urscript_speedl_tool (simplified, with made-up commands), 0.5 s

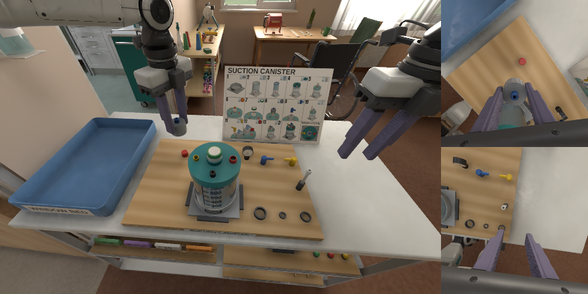R 294 260 246, 0 100 0, 100 0 -7, 44. L -126 295 389, 0 100 1, 55 0 84, 44. Base. Head 3 45. Camera 505, 0 71 71, 100 0 0

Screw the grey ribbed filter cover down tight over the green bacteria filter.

right: speedl(in_tool([0.000, 0.000, 0.000, 0.00, 0.00, 0.00]), a=5)
right: rq_move(168)
left: speedl(in_tool([-0.221, -0.062, -0.112, 0.00, 0.01, -0.39]), a=5)
left: rq_move(187)
set_base([0.000, 0.000, 0.000])
set_head([0.00, 0.00])
